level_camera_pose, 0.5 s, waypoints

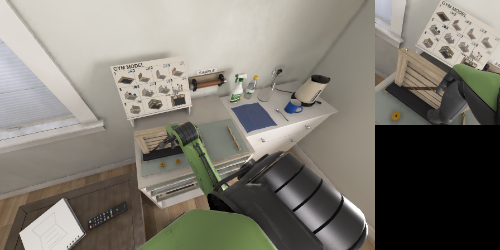R -80 575 350, -12 99 -3, -34 -1 94, 25, tips 15 18 124, 15 74 125, 6 43 74, -10 40 66. Base. Head -33 52. Camera 791, 0 79 62, 100 0 0
R480644338488599497466499594025t500500500i500500500m500500500r500500500 B500500500 E500500

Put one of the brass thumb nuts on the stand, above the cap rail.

R486684333500600500451500587025r500500499
